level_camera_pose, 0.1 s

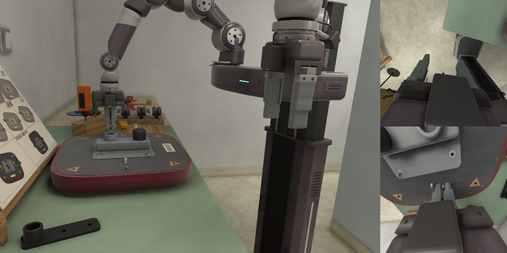R -274 241 986, 0 100 1, -97 0 -25, 10. L 165 87 477, 0 100 0, -27 0 96, 68. Base. Camera 1156, 1 23 97, 100 -4 0
R432560496500600501403500475010 L541522369500600500473500596068 B500500500

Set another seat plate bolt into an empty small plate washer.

R429560483500600500403500474008
